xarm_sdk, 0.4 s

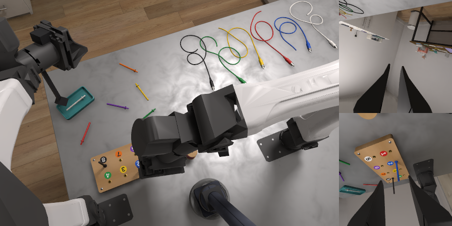R 125 79 115, 9 49 -87, -99 17 0, 45. L 462 181 159, 60 -72 -36, 75 66 -8, 20. Camera 29 104 667, 34 -14 -93, -36 -93 1
right.set_servo_cartesian([125.4, 78.8, 115.0, -179.8, 29.9, -99.7])
right.set_gripper_position(506)
left.set_servo_cartesian([462.2, 181.4, 159.4, -167.3, 68.2, 143.5])
left.set_gripper_position(223)

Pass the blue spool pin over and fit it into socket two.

finish()
